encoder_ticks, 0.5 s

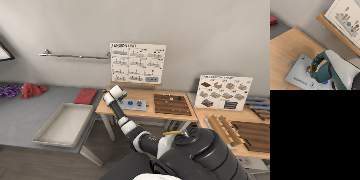R joints 29 -2 78 -27 -78 44, 579 -283 870, 1 1 -100, 71 -70 0, 17, tips 15 30 124, 24 61 125, 7 61 125, -9 40 59, -21 40 54. Torso joints 375. Base. Head -37 41. Camera 71 -53 1483, 59 -45 -67, -60 -80 1
2381,2023,2931,1738,1156,2550,17,15,30,124,24,61,125,7,61,125,-9,40,59,-21,40,54,375,0,0,2048,1630,2517

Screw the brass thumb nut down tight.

2575,1984,2570,1588,942,3166,2,17,45,119,22,53,123,6,52,121,-10,42,57,-21,41,51,375,0,0,2048,1630,2517
